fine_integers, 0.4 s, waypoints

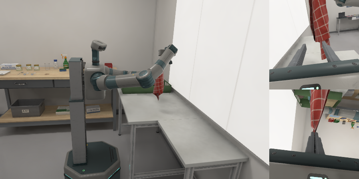R 629 -113 1324, 10 95 -29, -99 10 0, 2. L 661 19 1040, 7 -99 -14, -100 -7 0, 60. Base. Camera 43 -1658 1536, 21 93 -31, 98 -21 4
62913,-11341,132442,-13330,14767,9966,181,66121,1932,104038,13662,-12777,11852,6041,0,0,0

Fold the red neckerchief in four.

62674,-11422,132435,-13302,14616,10044,0,66436,1887,104090,13475,-12847,11771,6041,8,8,-3
